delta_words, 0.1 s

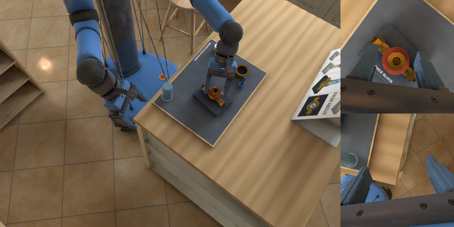R -92 806 357, 50 85 -15, -29 0 -96, 94. L 191 866 472, -10 87 -49, -98 0 20, 62. Base. Camera 956, 2 92 40, 100 -2 0

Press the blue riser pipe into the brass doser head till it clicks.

R right 0 L up 5 away 2 B500500500
